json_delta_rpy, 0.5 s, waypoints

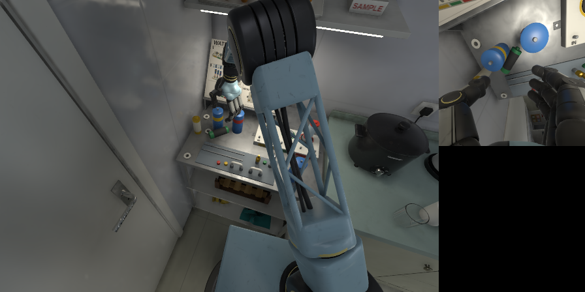R 704 385 992, -6 12 -99, -42 -90 -8, 81, tips 0 -57 176, 30 48 178, 0 47 178, -30 48 178. Base. Camera 11 222 1674, 57 15 -81, 26 -97 0

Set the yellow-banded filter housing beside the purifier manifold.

{"arm": {"position": {"x": 33.6, "y": 25.2, "z": 0.1}, "rotation": {"roll": -5.0, "pitch": -2.8, "yaw": 18.7}, "grip": 0.46, "thumb": {"thumb_x": 0.0, "thumb_y": 9.1, "thumb_z": 0.1}, "index": {"index_x": 0.0, "index_y": -2.8, "index_z": 0.0}, "middle": {"middle_x": 0.0, "middle_y": -2.3, "middle_z": 0.2}, "ring": {"ring_x": 0.0, "ring_y": -2.8, "ring_z": 0.0}}, "base": {"forward": 0.2, "left": 0.0, "turn_left": 0.0}}
